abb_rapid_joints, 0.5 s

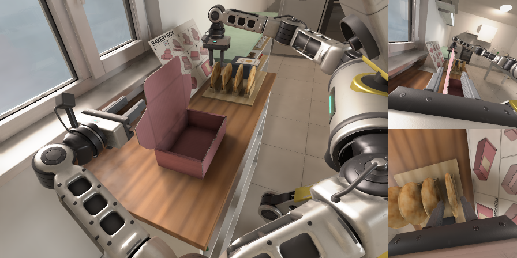R joints 98 49 -86 56 89 -101 96, 541 -419 132, 0 0 -100, 100 1 0, 39. L joints 64 45 -41 71 146 -76 112, 532 168 262, 4 -100 0, -100 -4 2, 43. Torso joints 282. Base. Camera 199 489 525, 37 -69 -63, -90 -43 -5
T_ROB_R: MoveAbsJ [97.6,49.1,-85.5,56.0,88.5,-101.4,96.5], vmax, fine, tool0;
T_ROB_R: g_MoveTo 39.4;
T_ROB_L: MoveAbsJ [63.7,44.8,-41.0,71.4,146.0,-75.5,111.9], vmax, fine, tool0;
T_ROB_L: g_MoveTo 43.2;
Set_torso [281.6];
Set_base [0.0,0.0,0.0];

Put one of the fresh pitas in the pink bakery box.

T_ROB_R: MoveAbsJ [96.5,49.3,-85.4,56.4,88.4,-100.3,96.6], vmax, fine, tool0;
T_ROB_R: g_MoveTo 6.3;
Set_base [0.0,-0.1,0.0];
